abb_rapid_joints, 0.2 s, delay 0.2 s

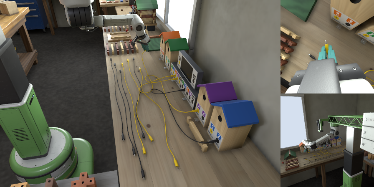R joints -96 69 93 90 -53 -67 -39, 730 412 105, 32 28 -90, 65 -76 0, 10. Torso joints 526. Base. Camera 422 -940 712, 15 79 -60, 98 -19 0
MoveAbsJ [-96.5,68.7,92.6,90.4,-53.1,-67.5,-39.2], vmax, fine, tool0;
g_MoveTo 10.3;
Set_torso [526.4];
Set_base [0.0,0.0,0.0];

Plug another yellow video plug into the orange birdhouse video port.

MoveAbsJ [-93.3,68.0,91.7,77.4,-64.6,-59.1,-10.3], vmax, fine, tool0;
g_MoveTo 0.3;
Set_base [-0.1,0.0,0.0];
